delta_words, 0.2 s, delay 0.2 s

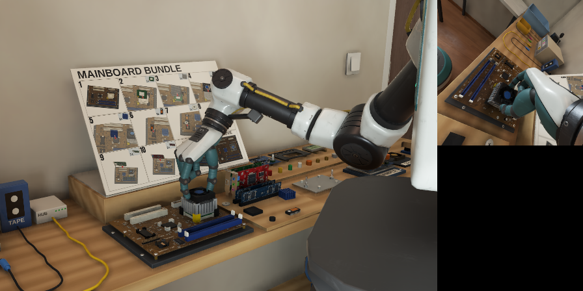R -42 357 962, 1 100 1, -78 1 -63, 29, tips 16 16 125, 15 76 125, 6 45 63, -10 44 56, -22 42 50. Base. Camera 432, 0 26 97, 100 -1 0

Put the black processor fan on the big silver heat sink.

R down 3 close 15t501514498i501487498m500500500r500500500l500500500 B500500500
